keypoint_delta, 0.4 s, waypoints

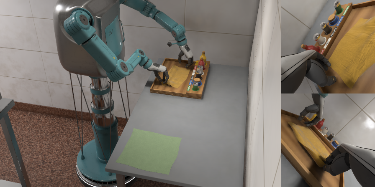R 97 1115 1746, 21 98 -4, 97 -21 -14, 0, tips 13 40 123, 22 49 125, 4 52 124. L 236 1104 1930, -20 95 25, -82 -31 49, 34, tips 15 -24 125, 21 -75 125, 4 -70 125. Base. Camera 1147, -2 57 82, 100 3 0

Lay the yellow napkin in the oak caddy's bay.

R500500500t505524489i497481491m501494497 L477472514518516474532501473t500503500i500503500m500498500
